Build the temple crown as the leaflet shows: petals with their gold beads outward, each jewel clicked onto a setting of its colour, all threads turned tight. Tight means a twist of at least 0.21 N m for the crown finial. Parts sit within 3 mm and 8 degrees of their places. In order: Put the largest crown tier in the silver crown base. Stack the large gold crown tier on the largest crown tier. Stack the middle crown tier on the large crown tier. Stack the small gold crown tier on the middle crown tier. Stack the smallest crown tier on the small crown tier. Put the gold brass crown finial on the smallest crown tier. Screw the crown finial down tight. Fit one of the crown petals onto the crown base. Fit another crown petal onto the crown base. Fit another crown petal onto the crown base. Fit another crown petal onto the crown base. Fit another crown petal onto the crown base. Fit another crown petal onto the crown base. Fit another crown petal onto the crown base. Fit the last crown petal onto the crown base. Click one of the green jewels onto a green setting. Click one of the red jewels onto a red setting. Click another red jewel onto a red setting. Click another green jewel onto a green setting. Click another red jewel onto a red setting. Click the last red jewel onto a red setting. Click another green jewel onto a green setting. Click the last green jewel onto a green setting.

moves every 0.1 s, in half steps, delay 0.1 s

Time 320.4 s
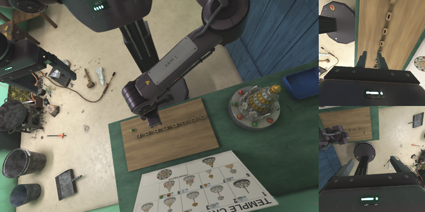C569 R410583298500600500403500476110e344511334 L457673291497600499535500406031e519576325

L395524475494486510500
L396526476494486510500
L403530477496488509500
L424534482496490506500
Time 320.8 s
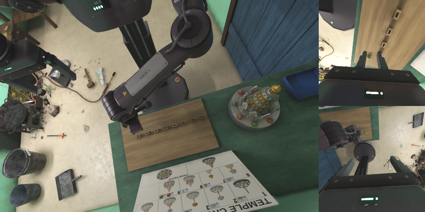C569 R410584298500600500403500476110e344511333 L434680285490599495545500411031e500583323

L449534488496492506500
L477526494
L496518500
L504510503498500501500
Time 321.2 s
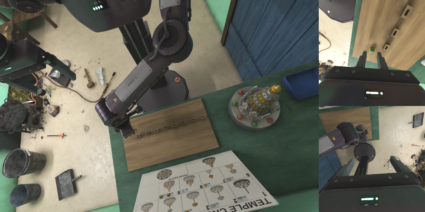C569 R410584298500600500403500476110e344511333 L427686283488599494548501412031e493587324

hold
hold
hold
hold
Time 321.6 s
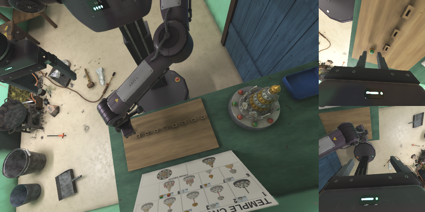C569 R410584298500600500403500476110e344511333 L427687283488599493548500412031e493588324

hold
L504498503
L504498504
hold
hold
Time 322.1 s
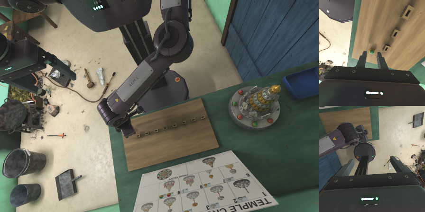C569 R410584298500600500403500476110e344511333 L427687283488599493548500412031e494588324

hold
L502508504
L502518504
L502520504
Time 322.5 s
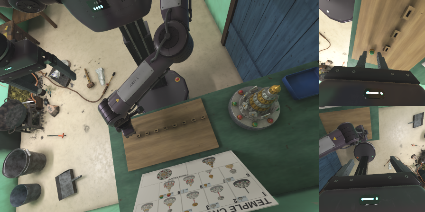C569 R410584298500600500403500476110e344511333 L428689283488599493548500412031e493589325

L502514504
L502506504
L502500504
L502498504500500500470
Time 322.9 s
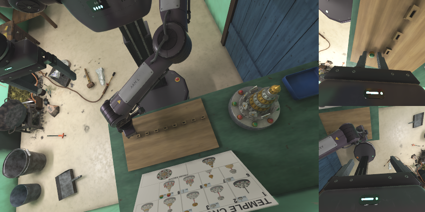C569 R410584298500600500403500476110e344511333 L428691283488599494548500412031e492590325

hold
hold
hold
hold
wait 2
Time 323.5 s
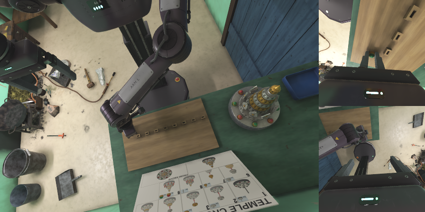C569 R410584298500600500403500476110e344511333 L428691283488599494548500412017e492590325

hold
L502494504
L508476503
L518454504500502500500e528472488
L540434504e554460486
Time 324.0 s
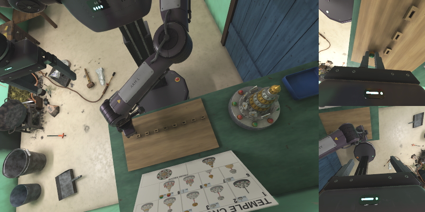C569 R410584298500600500403500476110e344511333 L428687283488599493548500412016e496587324

L564424501500504500500e574458492
L580424495500506500500e580458498
L588432492e578456503
L590440488500504500500e577458510
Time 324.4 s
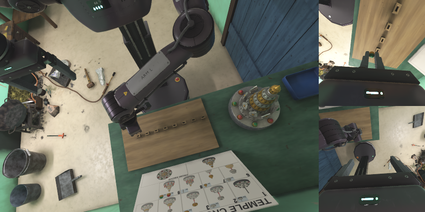C569 R410583298500600500403500476110e344511333 L442672282487599493545500411016e513577323

L596446485500506500500
L599452483502506499500
L602458484502506499500
L602462484500506500500
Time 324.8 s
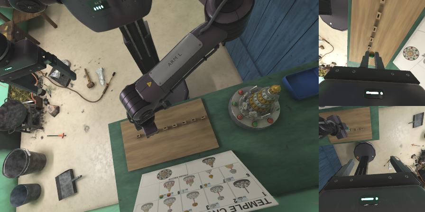C569 R410584298500600500403500476110e344511334 L463661279487599494542500409016e529570328

L604466483500508500500
L606470484500508500500e548470528
L607474486500506500500
L606478489500508500500
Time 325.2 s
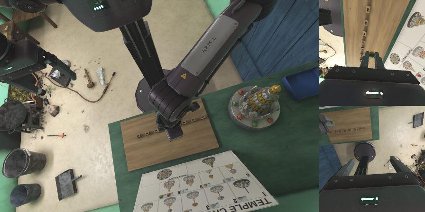C569 R410583298500600500403500476110e343510333 L487654275487599495536500407016e541564335

L607482491500508500500
L610484491499508498500
L609488494499508498500
L609492499500508500500
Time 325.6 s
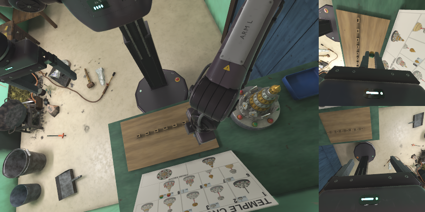C569 R410584298500600500403500476110e343511333 L510650272487599495530500405016e549561341

L610494500500508500500
L609496503500508500500e511488512
L608500506499508498500
L608502510499508498500
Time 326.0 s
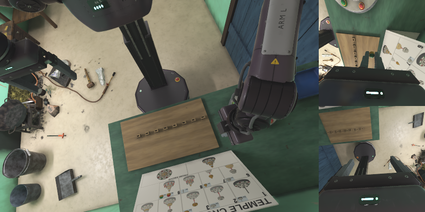C569 R410584298500600500403500476110e343511334 L535649272486599497524500403016e553559346

L608506515500508500500
L607510520500506500500
L605512525499506498500
L602516529499506498500
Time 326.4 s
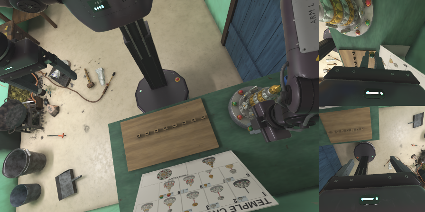C569 R410583298500600500403500476110e344511334 L559651275486599497519500402016e555560348

L600520534500506500500
L597524541500506500500
L591530546501506497500e481528480
L583538554501506497500e485534488
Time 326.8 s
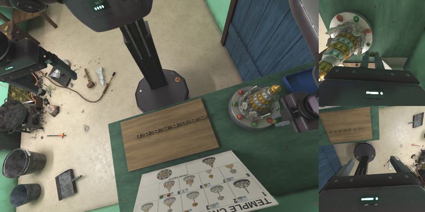C569 R411583298500600500403500476110e344511334 L581657282485599498514500401016e553565345

L574544561499506498500e496542500
L550558567e512542519
L527566567499504498500e522536529
L501564551e520526530
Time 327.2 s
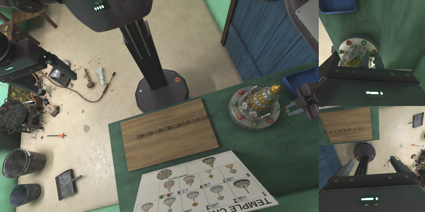C569 R411583298500600500403500476110e343511334 L595668295486599499510500401016e555573350

L481552530500502500500e510518520
L479534513500502500500
L488520506
hold
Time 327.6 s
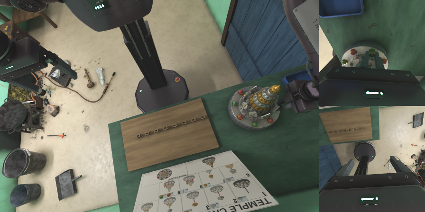C569 R411583298500600500403500476110e343511333 L594679301486599499508500400016e557575353

L496500502
hold
hold
hold
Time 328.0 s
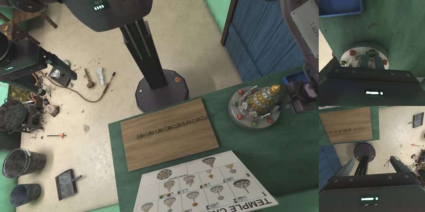C569 R411583298500600500403500476110e344511333 L594680301486599499508500400016e557576353

hold
L493496504
L490494503
hold
hold
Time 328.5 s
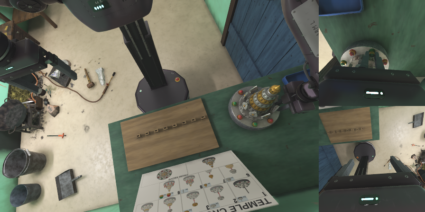C569 R411583298500600500403500476110e344511333 L593679301486599499508500400016e558575354

L497498504
L497504504
L498508501
L498510501
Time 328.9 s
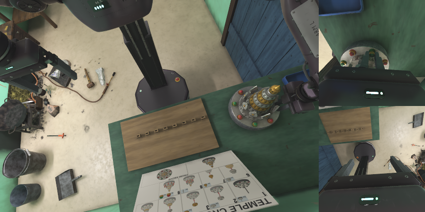C569 R411583298500600500403500476110e344511333 L593681301486599499508500400016e557576353

L497512504
L495512503
L496512504
L496514504
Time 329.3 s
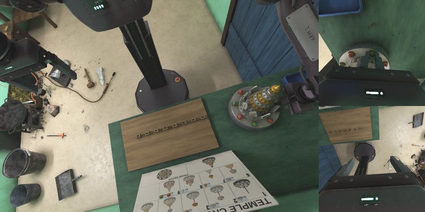C569 R410583299500600500403500476110e344511333 L593682300486599498509499400016e555578351

hold
L495508503
L495502503
L495498503
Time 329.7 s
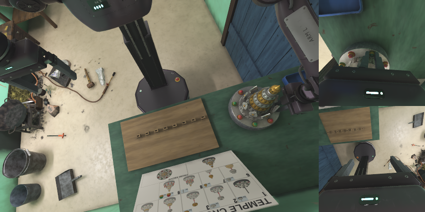C569 R410584298500600500403500476110e344511333 L594682300486599499509500400016e555578351

L495494503
hold
hold
hold
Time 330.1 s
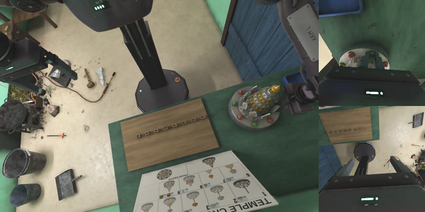C569 R411583298500600500403500476110e344511334 L594682301486599499508500400016e556578352

L495494503500500500510
L495494503500500500508
hold
hold
hold
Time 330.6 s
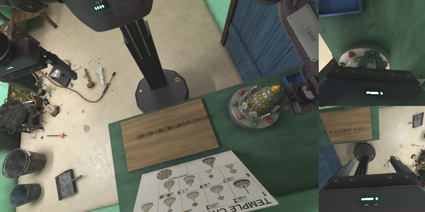C569 R411583298500600500403500476110e343511334 L593682300486599499508500400024e556577352

hold
L501484506
L508462507
L522438513499500498500
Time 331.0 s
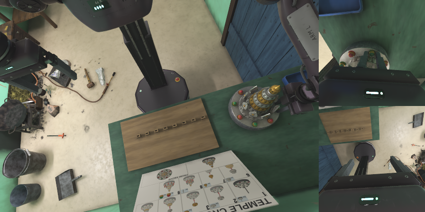C569 R411583298500600500403500476110e344511333 L594680301486599499508500400024e557575353

L533418526500500496500
L543408536501500493500
L549410543502500490500
L549422543503500487500
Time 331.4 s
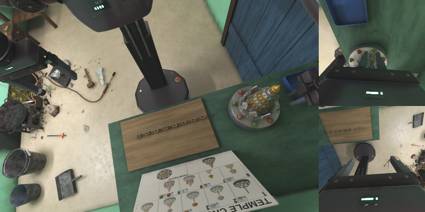C569 R411583298500600500403500476110e343511334 L603662306490600499508500400024e563563361

L539438536501500488500
L527456527502500490500
L516472519501500493500
L507484510500500496500
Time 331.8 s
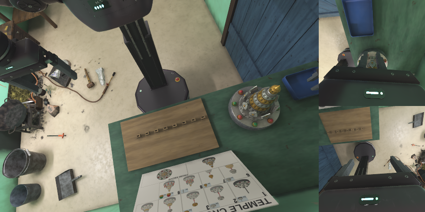C569 R411583298500600500403500476110e344511333 L611651313499600500508500400024e566558368

L500492504
hold
hold
hold
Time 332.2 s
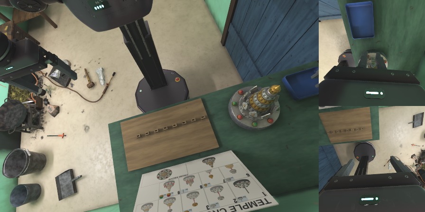C569 R411583298500600500403500476110e344511333 L612649313500600500508500400024e567558369

hold
hold
hold
hold
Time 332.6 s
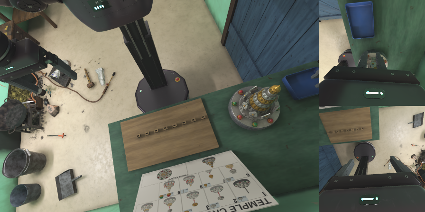C569 R411583298500600500403500476110e344511333 L612649313500600500508500400024e567558369

hold
hold
hold
hold
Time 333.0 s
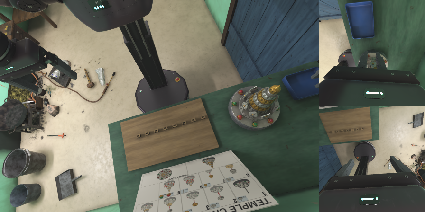C569 R411583298500600500403500476110e344511333 L612649313500600500508500400024e567558369

done
